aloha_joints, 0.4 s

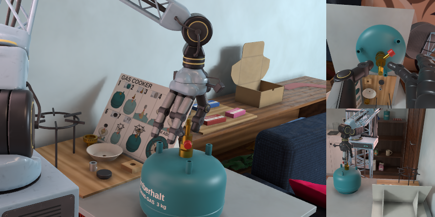R joints -63 47 -76 115 52 63 135, 626 86 1016, 1 -1 -100, -99 -15 0, 37, tips 0 -32 176, 30 103 173, 0 29 178, -30 102 174. Torso joints 502. Camera -215 -838 1454, 60 74 -30, 79 -61 7
[-1.107, 0.819, -1.328, 2.005, 0.914, 1.100, 2.355, 0.24, 0.000, -0.032, 0.176, 0.030, 0.103, 0.173, 0.000, 0.029, 0.178, -0.030, 0.102, 0.174, 0.502]

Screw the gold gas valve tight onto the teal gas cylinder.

[-1.049, 0.683, -1.195, 2.002, 0.772, 1.000, 1.708, 0.27, 0.000, -0.034, 0.176, 0.030, 0.124, 0.157, 0.000, 0.031, 0.178, -0.030, 0.123, 0.158, 0.501]
